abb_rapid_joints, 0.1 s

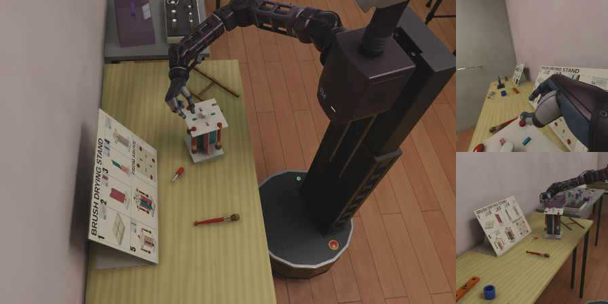R joints 58 62 -75 83 -19 48 136, 495 -172 243, -23 81 -54, 84 45 31, 16, tips 13 20 104, 13 59 105, 6 37 62, -8 34 55, -18 33 50. Torso joints 750. Base. Camera 699 575 1240, -23 -48 -84, -93 35 5
MoveAbsJ [57.6,62.1,-74.9,82.9,-18.5,48.5,135.8], vmax, fine, tool0;
g_MoveTo 15.6;
Set_thumb [12.7,19.7,104.1];
Set_index [12.8,59.2,105.4];
Set_middle [5.5,36.8,61.9];
Set_ring [-8.1,34.0,55.2];
Set_little [-17.5,33.0,49.9];
Set_torso [750.1];
Set_base [0.0,0.0,0.0];

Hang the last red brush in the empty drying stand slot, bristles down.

MoveAbsJ [62.9,57.1,-79.1,86.8,-27.9,43.4,138.3], vmax, fine, tool0;
g_MoveTo 15.5;
Set_thumb [12.8,19.5,104.1];
Set_index [12.8,59.3,105.4];
Set_middle [5.5,36.8,62.0];
Set_ring [-8.1,34.1,55.1];
Set_little [-17.8,33.0,49.8];
Set_base [0.0,-0.1,0.0];
